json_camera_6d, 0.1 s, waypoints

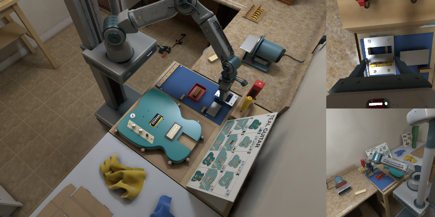R 353 -86 1142, 11 57 82, -59 70 -41, 83. Base. Camera 988, 1 -49 -87
{"arm": {"position": [0.353, -0.086, 1.142], "rotation": [0.802, 0.434, -0.410, -0.587, 0.701, -0.406], "gripper": 0.083}, "base": [0.000, 0.000, 0.000]}

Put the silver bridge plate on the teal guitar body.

{"arm": {"position": [0.348, -0.100, 1.114], "rotation": [0.802, 0.435, -0.408, -0.586, 0.705, -0.400], "gripper": 0.074}, "base": [0.000, 0.000, 0.000]}
